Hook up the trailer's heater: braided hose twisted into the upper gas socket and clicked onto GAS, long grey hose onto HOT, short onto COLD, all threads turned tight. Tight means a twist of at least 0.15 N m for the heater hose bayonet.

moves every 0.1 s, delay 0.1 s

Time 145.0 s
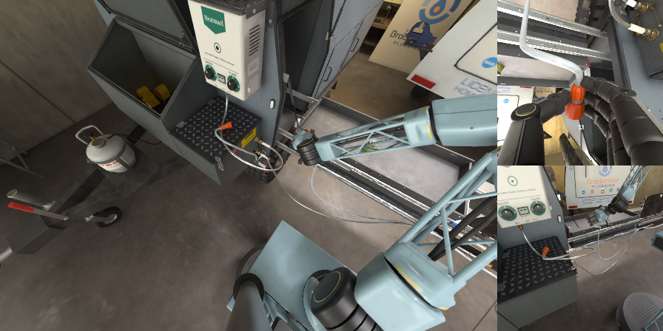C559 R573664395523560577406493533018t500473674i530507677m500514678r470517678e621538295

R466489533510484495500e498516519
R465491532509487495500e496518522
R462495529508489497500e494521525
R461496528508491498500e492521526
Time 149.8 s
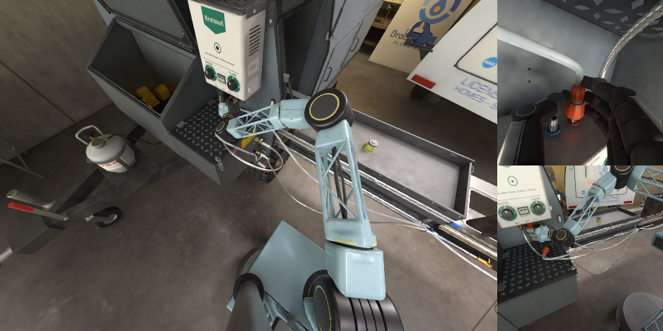C559 R479649458507502600401511507018t500473674i530507677m500514678r470517678e560584346

R500480500
R500481500
R500480500
R500480500
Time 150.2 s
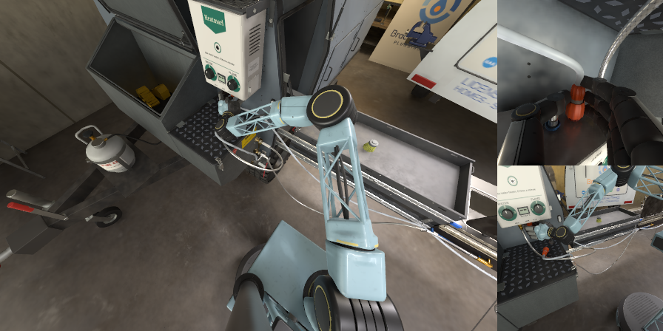C559 R479646458507503600401511506018t500473674i530507677m500515678r470517678e560581344

hold
hold
hold
R501482500
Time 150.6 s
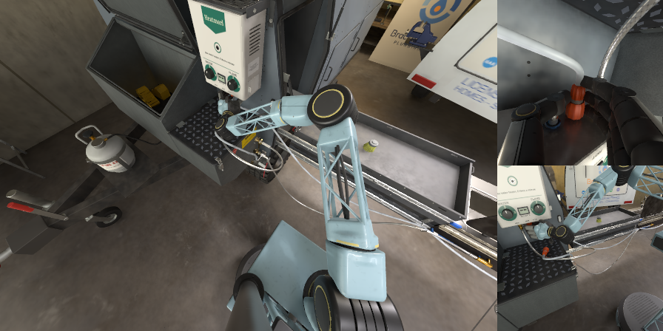C559 R479645458507503600401510506018t500473674i530507677m500515678r470517678e560580344

R501480500
hold
hold
hold
R501489500e499502501
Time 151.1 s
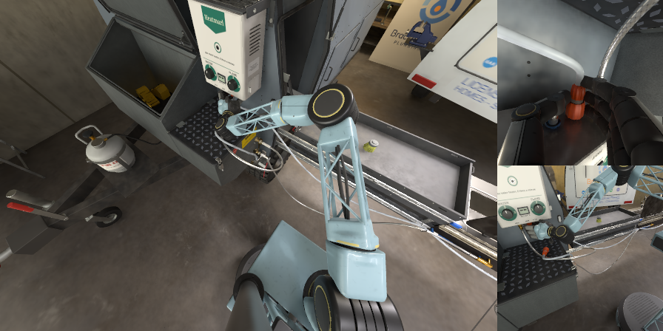C559 R479645457507504600401510506018t500473674i530507677m500515678r470517678e560580343

R501497500e498508503
R501502500
R501505500501500499500
R501503500
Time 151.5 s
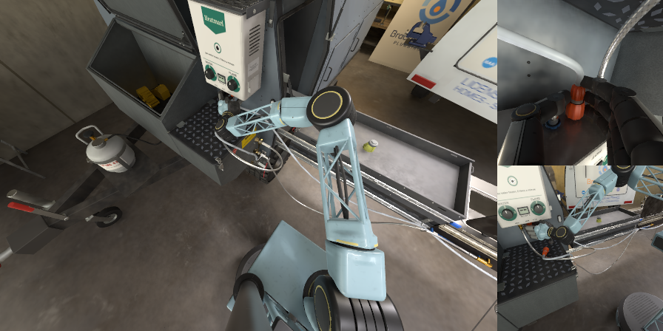C559 R478646459507502600401510507018t500473674i530507677m500515678r470517678e560582345

R501500500
hold
hold
hold
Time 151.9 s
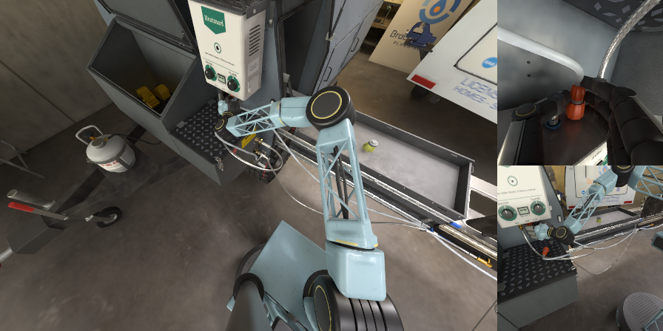C559 R478646459507502600401510507018t500473674i530507677m500515678r470517678e560582345

hold
hold
Rr500478491
Rt500530487i500488494m500482492r500483493
Rt500514495i500505499m500498497r500497497
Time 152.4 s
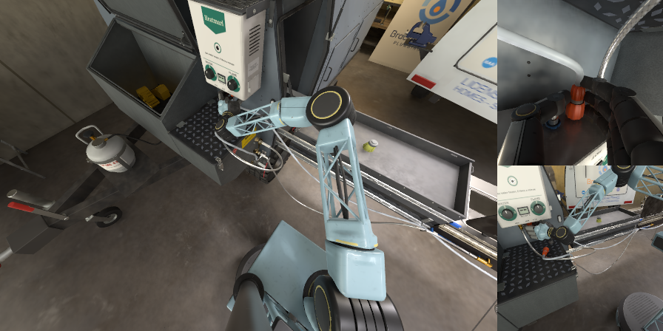C559 R478646459507502600401510507018t500473674i530506677m500515678r470517678e560582346

Rt500497500i500520501m500514499r500512499
Rt500491502m500516500r500516500
R499500500500500500500t500488502i500523502m500518500r500516500
R498499500m500510501r500509501
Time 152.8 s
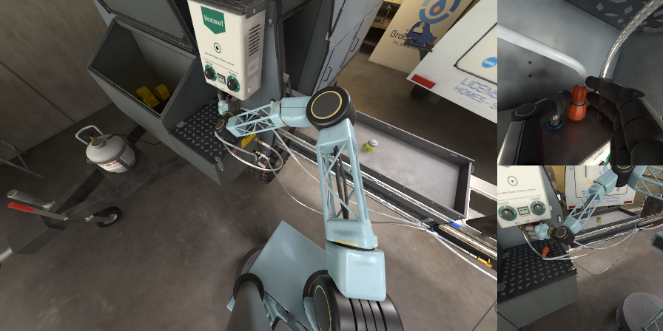C559 R479646459507502600401511507030t500471674i530521677m500525678r470526678e560582345

Rt500496500i500508500m500504500r500503500
Ri500502500r500499500
R501500494t500501500m500499500
R502502486499500501500r500499500
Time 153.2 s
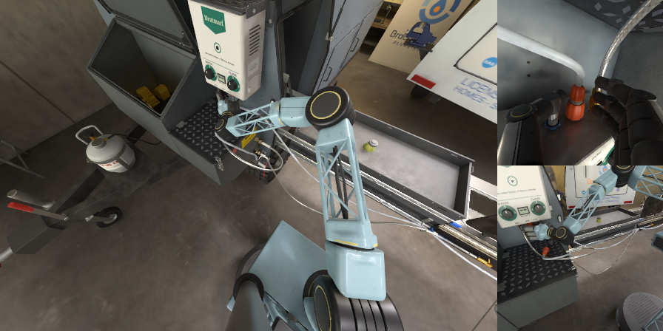C559 R478646459507502600401510507048t500463676i530534678m500534678r470535678e559582346

R502502477496500502500
R501501472493501504500e512487495
R500500469489501507500e515487495
R500502469486502509500e516487494
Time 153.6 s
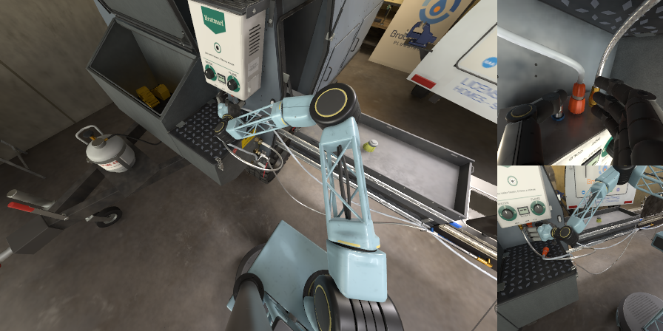C559 R479647451507507600401508507046t500464676i530534678m500534678r470534678e562579344

R498502473483504510500e513487494
R495503478481506510500e508491496
R491504483480507510500e504495498
R491505486480507510500e501498499
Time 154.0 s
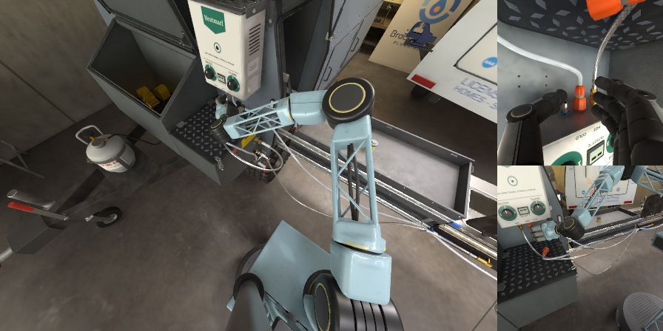C559 R477649440509529595401497511046t500464676i530534678m500534678r470534678e567574342

R492505488480508511500e501501500
R492505488480508511500e501505502
R492506488480508511500
R492506488480508511500
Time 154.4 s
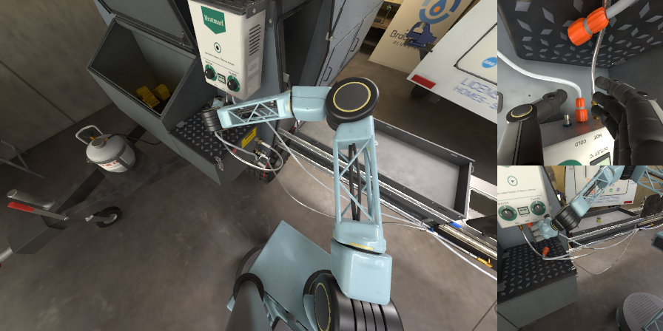C559 R473652434513557581404485525046t500464676i530534678m500534678r470534678e568575343

R493505490481509512500
R495506492483509514500
R496507494486510516500e511518505
R498506495487511517500e513521506
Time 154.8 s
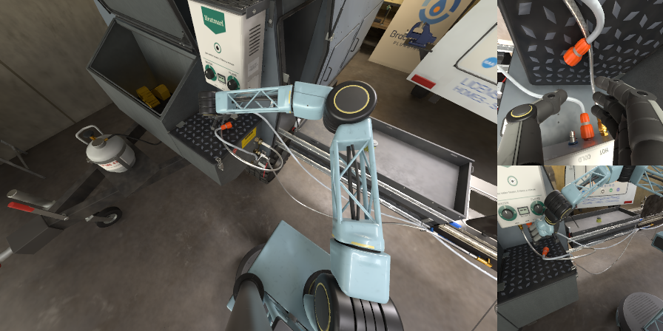C559 R471655430510575565411478539046t500464676i530534678m500534678r470534678e569578344

R497506494487511517500
R497505495487511517500
R497507494487511517500
R498506495488511517500
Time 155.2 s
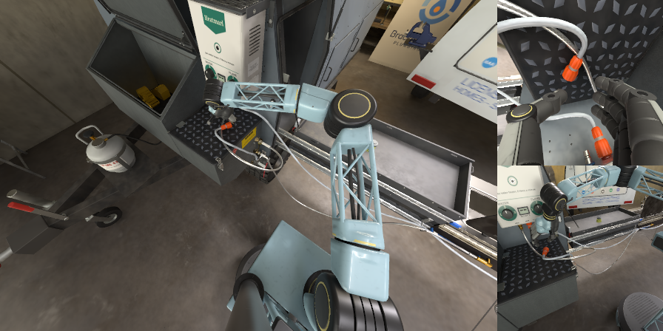C559 R469657427500587550425467557046t500464676i530534678m500534678r470534678e574585345

R498507495488510516500
R498506496489509514500
R498505496491507512500
R499503497493506509500
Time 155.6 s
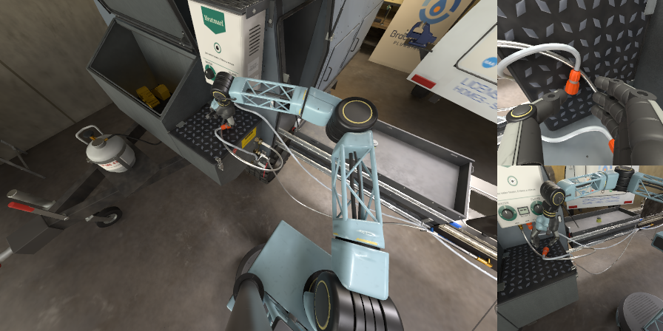C559 R467660425486592536442463572046t500464676i530534678m500534678r470534678e579593346

R500502498496504506500e507512501
hold
hold
hold
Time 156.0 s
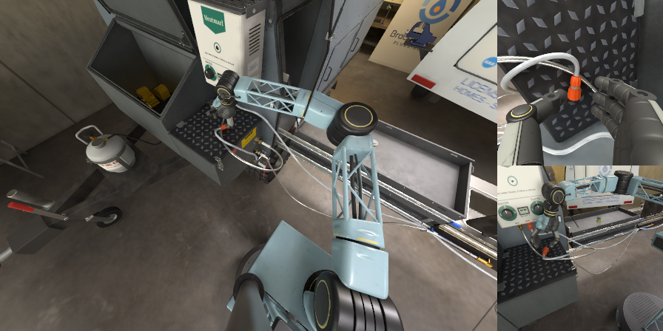C559 R467661424479593531450463578046t500464676i530534678m500534678r470534678e582597347

hold
R501510502498502500500
R500521505497503500500
R499529507496504501500
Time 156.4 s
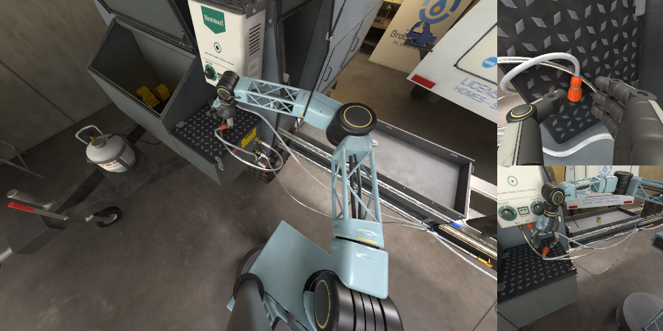C559 R467665425480593530452464580046t500464676i530534678m500534678r470534678e581599348

R498529507497503501500
R498526506
R497522506
R497513504
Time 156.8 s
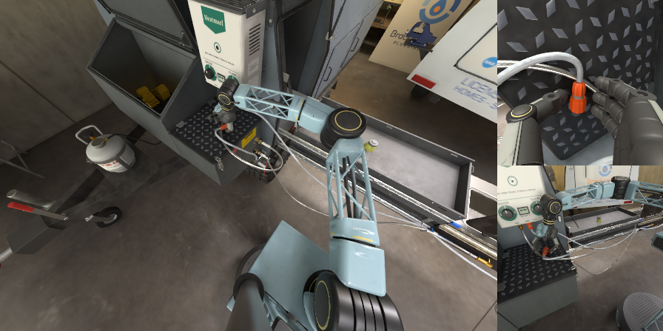C559 R466675428480594528454466582046t500464676i530534678m500534678r470534678e578605349

hold
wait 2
Rt500503500i500497500m500496500r500496500
Rt500505500i500495500m500495500r500495500
Ri500495500m500495500r500495500
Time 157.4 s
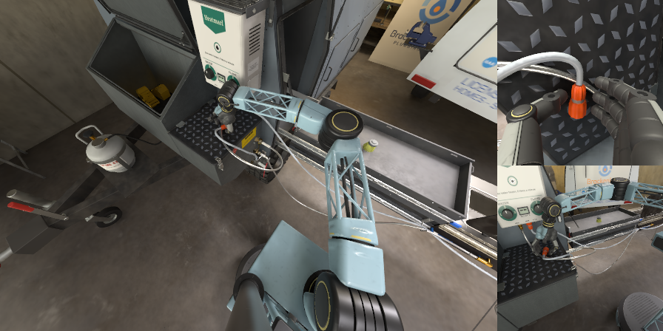C559 R466677428480594528454466582045t500465676i530534678m500533678r470533678e577606349

Rt500505500i500495500m500495500r500495500
Rt500504500i500495500m500495500r500495500
Rt500504500i500495500m500495500r500495500
Rt500504500i500495500m500495500r500495500
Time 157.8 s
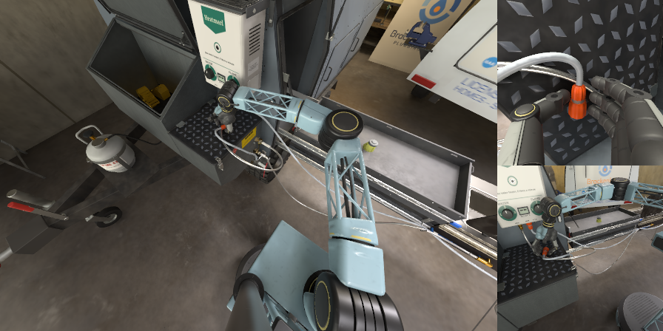C559 R466677428480594528454466582032t500470676i530527678m500526678r470527678e578606349

Rt500504500i500495500m500495500r500495500
Rt500499500i500495500m500495500r500495500
Rt500499500i500495500m500495500r500500499
Ri500495500m500495500
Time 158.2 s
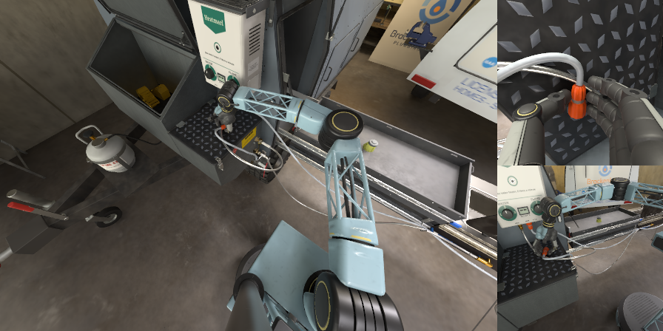C559 R466677428480594528454466582024t500473676i530521678m500521678r470523679e578606349

Ri500495500m500495500
Ri500495500m500499500
Ri500495500
Ri500495500r500501501
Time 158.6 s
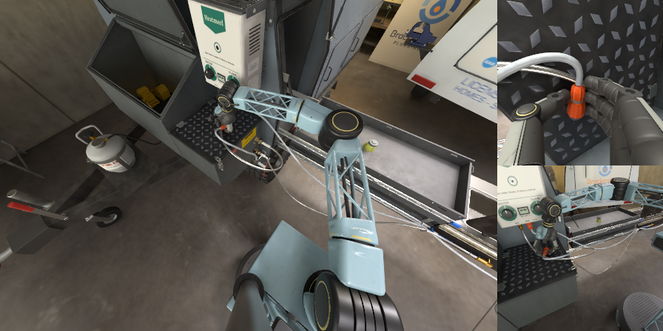C559 R466677428480594528454466582023t500471676i530515678m500518679r470523678e578606349

Ri500495500
Ri500499500m500498500
Rt500513496i500495497m500492497r500494498
Rt500525490i500489494m500486494r500487495
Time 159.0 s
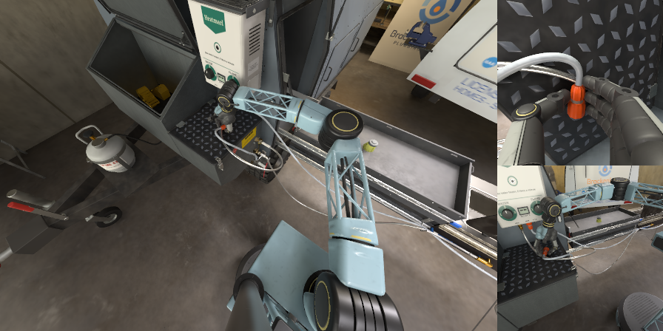C559 R466677428480594528454466582022t500471676i530512679m500517679r470524678e578606349

Rt500533485i500484492m500481492r500483494
Rt500527488i500488495m500483493r500487495
Rt500525490i500489496m500484494r500488496
R502493499
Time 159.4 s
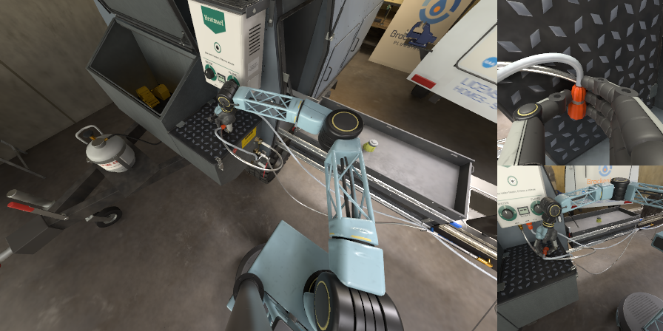C559 R466677428480594528454466582018t500475675i530508676m500517678r470521677e578606349

R504480499501499499500e504491498
R507471500504497495500e502483497
R509472502508493491500
R509480503511490487500
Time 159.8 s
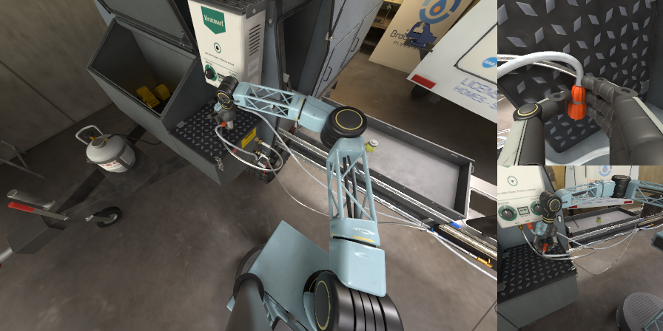C559 R467669428483594531450465579019t500475675i530509677m500517678r470521677e578603348

R509488504512489486500
R509492504513489485500t500527488i500488494m500483493r500486495
R509495505513489485500i500488495
R508495505513488486500
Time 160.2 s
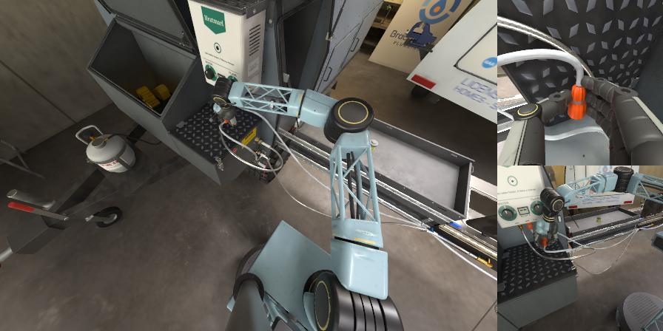C559 R471665430495589545432464564018t500475675i530508677m500517678r470521677e577593347

R508495505513489486500t500525489i500489495m500484494r500487496
R510495504513489486500e498485496
R509495504513489485500t500527489i500488495m500483494e498486496
R509496504512488485500t500530486i500486493m500480492r500484494
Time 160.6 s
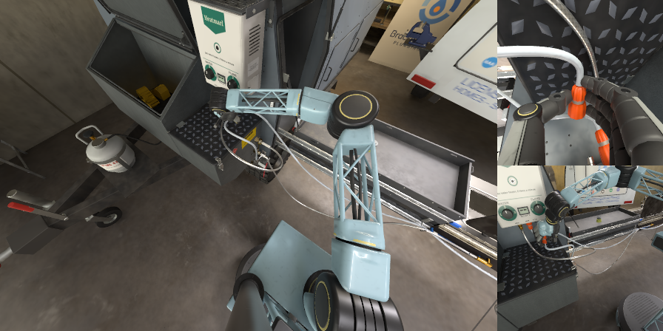C559 R475662433504580559417469546019t500475675i530508677m500517678r470521677e576586345

R509496505513488486500t500533483i500484492m500478491r500482493
R510496505513488487500t500535482i500483492m500477490r500481493
R510496505514488489500
R510496506515488490500t500534483e511493496
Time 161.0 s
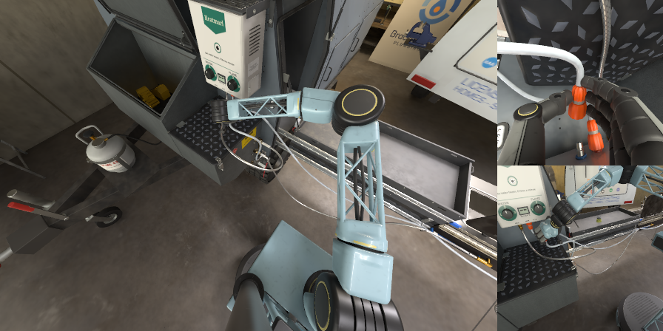C559 R479661435507568573406480527018t500476674i530508677m500518679r470521677e576580343

R509498506516487492500e516497496
R509498507517486494500e519500496
R509497507517485495500e520498495
R510497507516485495500e514490493
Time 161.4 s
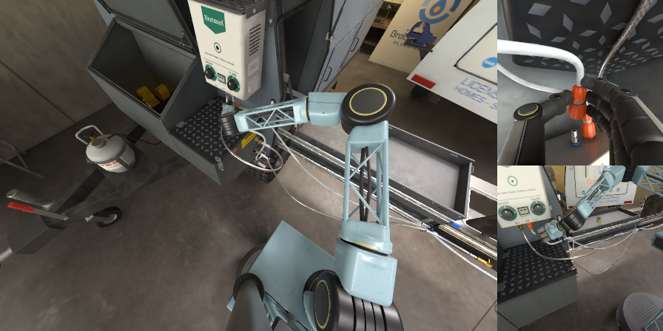C559 R482659438499549587401487506018t500476674i530508677m500518679r470521677e581578342

R510498507516485495500e513491494
R509498507517485495500e518502496
R510499508517485496500e524513499
R511499509516485496500e527519499
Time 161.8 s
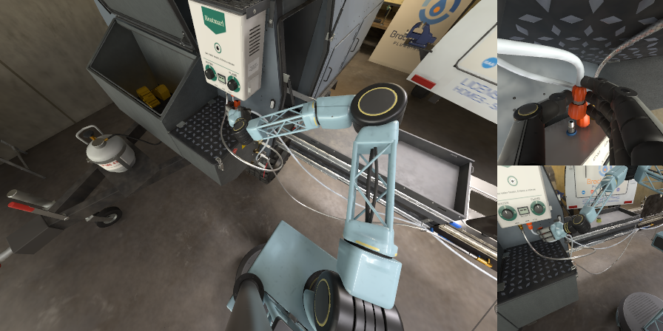C559 R486658442481527594402496482018t500476674i530508677m500518679r470521678e589577339

R510497508516485495500e528521499
R509498507515487495500
R508498506513489497500
R505500504509492498500
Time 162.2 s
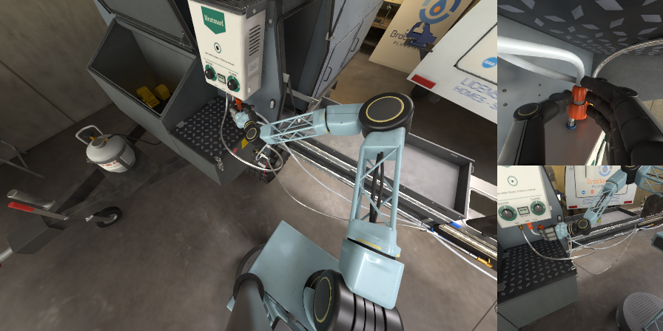C559 R489657444467512594406507466018t500476674i530508677m500518679r470521678e597583339

hold
hold
hold
hold
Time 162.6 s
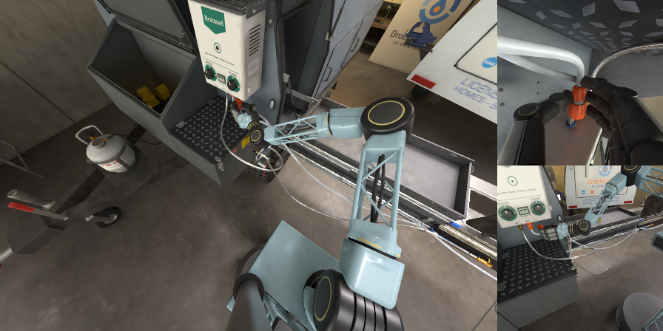C559 R490657445463508593408510462018t500476674i530508677m500518679r470521678e601586339

hold
hold
R501498505501493501500
R501497510502487503500
R505497515502484504500e532528494
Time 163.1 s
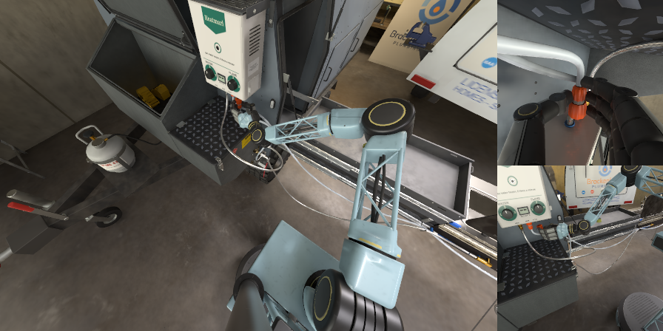C559 R490656447456506590411509455018t500476674i530508677m500518679r470521678e605589338

R504496514502483504500e533537494
R502492512504486504500e530539494
R501488510505490505500e522537496
R500484506505494504500e513521497
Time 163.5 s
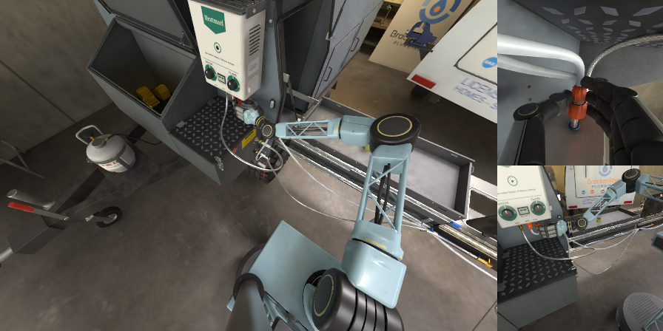C559 R489654451441501581419506441018t500477674i530508676m500518679r470521678e613599336

R501484504e506506498
R500487501e503498498
R499490502e500500500
Re499502501
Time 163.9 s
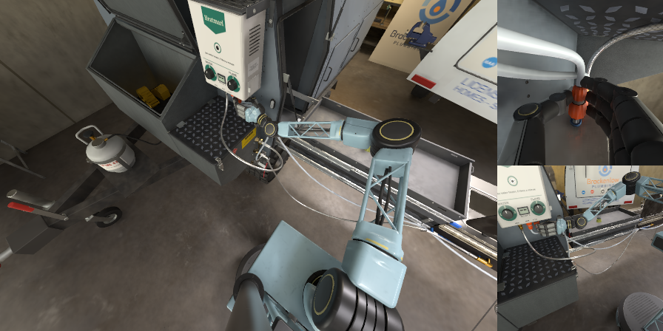C559 R490652451439499579421505439018t500477674i530507676m500518679r470521678e616603335

hold
hold
hold
R499497502
R499502502
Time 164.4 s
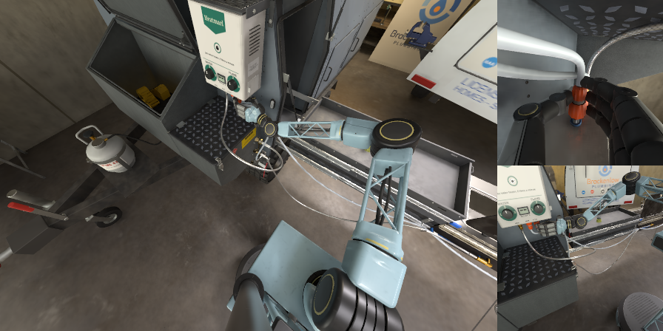C559 R490652451438499579421505439018t500477674i530507676m500518679r470521678e616603335

R499503502
Re502509500
R500497502
R501493502
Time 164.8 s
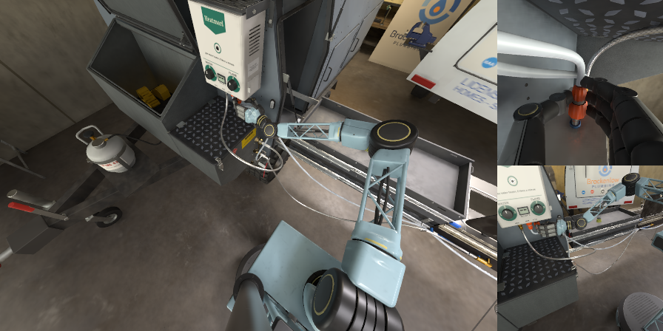C559 R490653451438498579421505439018t500477674i530507676m500518679r470521678e616605336

R501491502
R500492502
R499492502
R499491502
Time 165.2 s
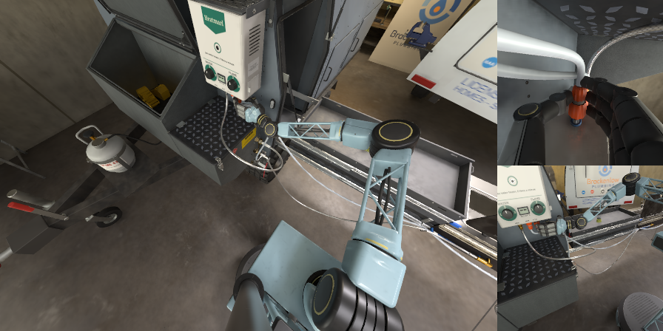C559 R490652451439498579421505439018t500477674i530507676m500518679r470521678e617604335

R499490502
hold
hold
R499496502
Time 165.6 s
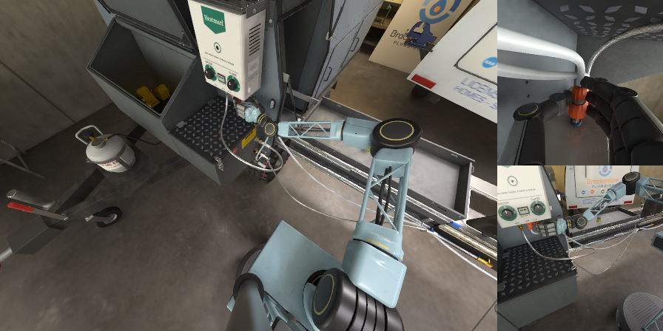C559 R490652451438499579421505439018t500477674i530507676m500518679r470521678e616603335

R499500502
hold
R499500502
hold
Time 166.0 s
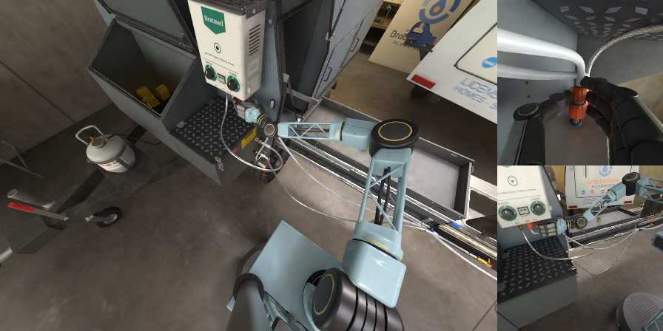C559 R490652452439498579421505439018t500477674i530507676m500518679r470521678e616604336

R500498502
hold
R501498502
R502499500
R503499500
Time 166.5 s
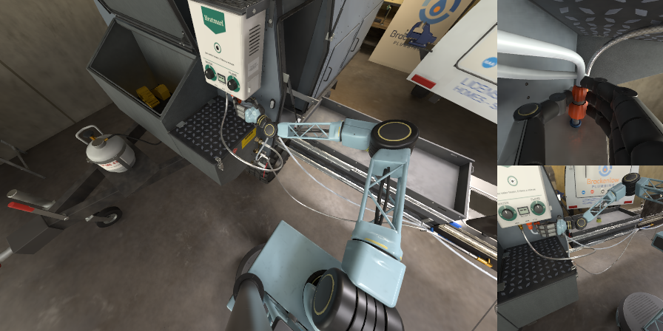C559 R490653452439498579421505439018t500477674i530507676m500518679r470521678e616604335

R503497500
R502494502e502500499
R503492502e503498498
R503492502e501497499
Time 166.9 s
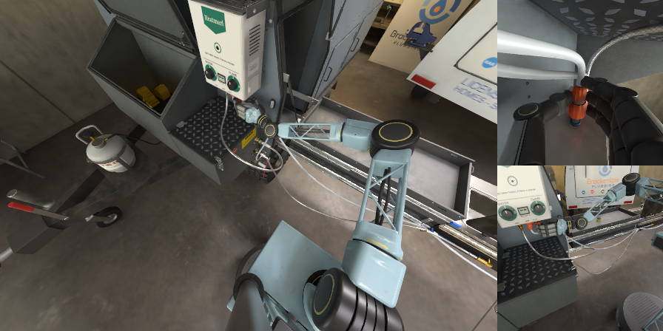C559 R490652451438497579421505439018t500477674i530508676m500518679r470521678e617604335

R502491502e501497499
R502490502e501497499
Re501498499
hold
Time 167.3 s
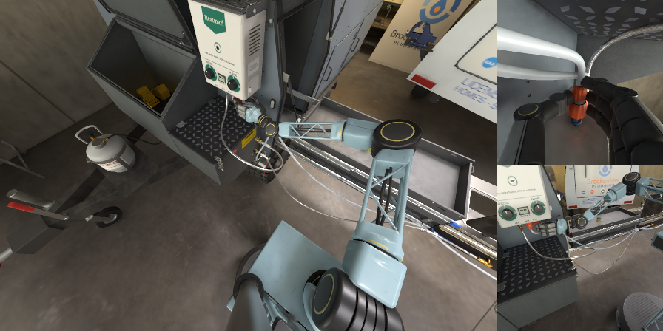C559 R491652451438498579421505438018t500477674i530508676m500518679r470521678e617603334

hold
R501491502502500500500
hold
R501490502
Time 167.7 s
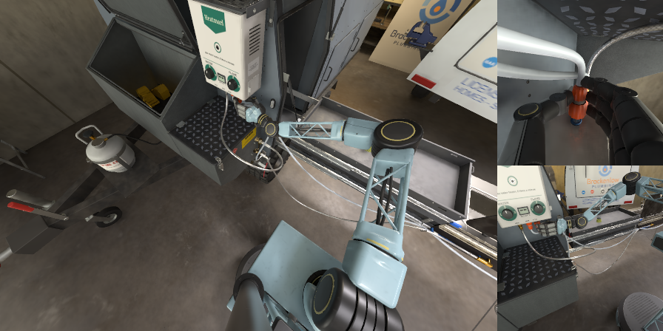C559 R491651451438499578422505438018t500477674i530508676m500518679r470521678e617603334

R500487502
R500484502
R500481502
R500478502e500494499
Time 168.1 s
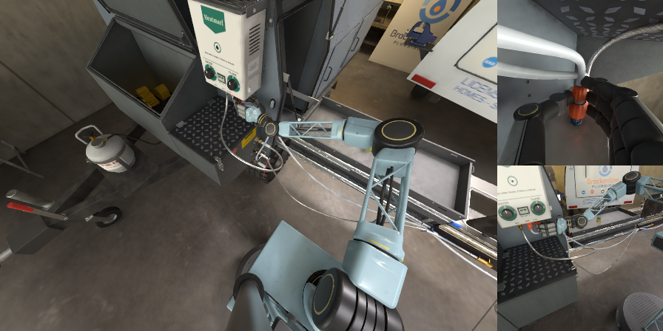C559 R490651450438499578422505438018t500477674i530508676m500518679r470521678e617602334

R500477502e501496499
hold
hold
hold
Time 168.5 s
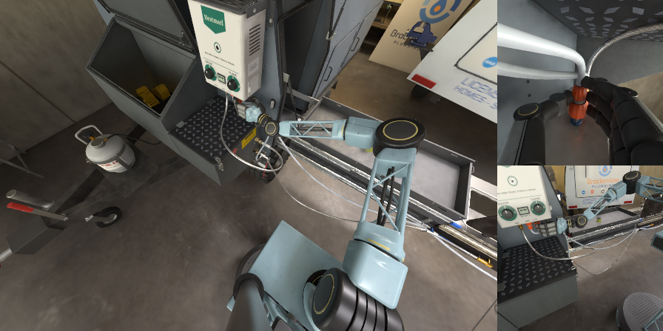C559 R491651450438500578422504438018t500477674i530508676m500518679r470522678e618601333

R499487503
R499496503
R498501505
R497505506
R498504505
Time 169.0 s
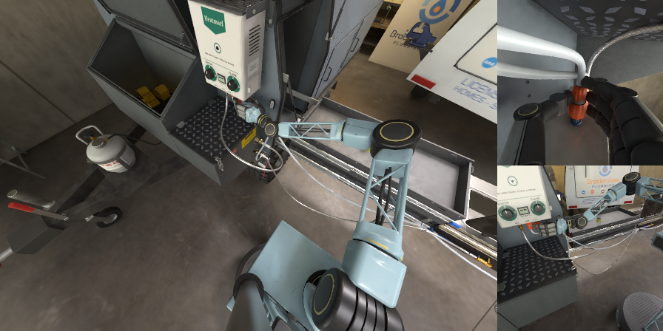C559 R490652451438498579421505438018t500477674i530508676m500519679r470521678e617604335

R499499503
R500493502
R500492502
R500491503
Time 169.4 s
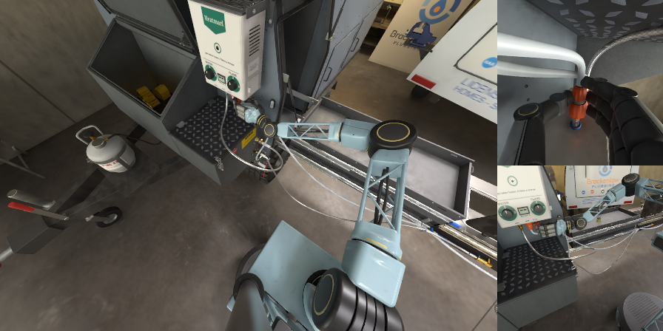C559 R490653452438498579421505438018t500477674i530508676m500518679r470521678e616605336

R499490502
R499490502e500500500
R498490502e500501500
Re500501500
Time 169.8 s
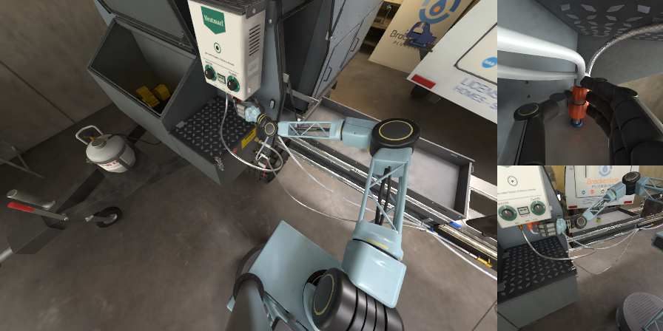C559 R490652452438499579421505438018t500477674i530507676m500518679r470521678e616603335

hold
hold
hold
hold
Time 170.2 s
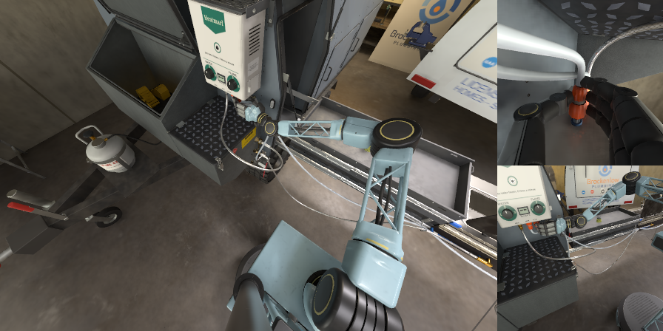C559 R490651452438499579421505438018t500477674i530507676m500518679r470521678e616603335

R498488502
R498482502
R498477502
R498476502
R498475502e500494499
